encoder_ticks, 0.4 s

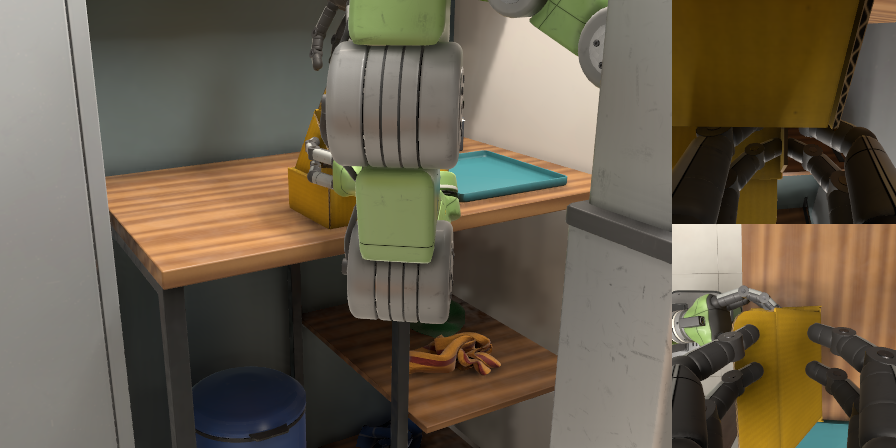R joints -13 33 72 13 86 -152 84, 586 9 1039, -6 34 -94, 100 4 -5, 39, tips 19 -27 146, 18 27 146, -18 27 146, -18 -27 146. L joints -38 -22 29 87 -78 -54 17, 562 52 909, 99 15 7, -14 99 -5, 0, tips 19 7 145, 18 -6 146, -18 -6 146, -18 6 146. Torso joints 648. Base. Camera -495 560 1183, 85 -43 -32, -45 -89 -1
1898,2419,2865,2195,3022,321,3006,39,19,-27,146,18,27,146,-18,27,146,-18,-27,146,1615,1792,2373,3034,1157,1431,2241,0,19,7,145,18,-6,146,-18,-6,146,-18,6,146,648,0,0,2048

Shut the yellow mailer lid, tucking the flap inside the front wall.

1894,2305,2945,2220,3019,323,3001,38,19,-28,147,18,27,146,-18,27,146,-18,-27,146,1614,1794,2372,3033,1155,1430,2244,0,19,-18,131,18,26,126,-18,26,124,-18,-27,123,648,0,0,2048
